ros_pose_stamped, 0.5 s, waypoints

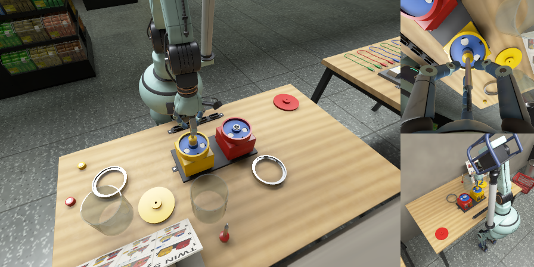R 354 -46 222, 1 0 -100, 36 -93 0, 30, tips 0 -23 146, 20 11 147, -19 11 146. Base. Camera 793 -185 718, -61 24 -76, 39 92 -3
pose: {position: {x: 0.3541, y: -0.0463, z: 0.2224}, orientation: {x: -0.983, y: -0.184, z: -0.006, w: 0.001}}
gripper: {position: 0.0300}
thumb: {thumb_x: 0.0000, thumb_y: -0.0232, thumb_z: 0.1460}
index: {index_x: 0.0204, index_y: 0.0114, index_z: 0.1466}
middle: {middle_x: -0.0194, middle_y: 0.0110, middle_z: 0.1461}
base: {forward: 0.0000, left: 0.0000, turn_left: 0.000}

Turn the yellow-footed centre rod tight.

pose: {position: {x: 0.3545, y: -0.0469, z: 0.2225}, orientation: {x: -0.732, y: -0.682, z: -0.006, w: -0.002}}
gripper: {position: 0.0301}
thumb: {thumb_x: 0.0000, thumb_y: -0.0234, thumb_z: 0.1460}
index: {index_x: 0.0206, index_y: 0.0119, index_z: 0.1464}
middle: {middle_x: -0.0193, middle_y: 0.0114, middle_z: 0.1455}
base: {forward: 0.0000, left: 0.0002, turn_left: 0.000}
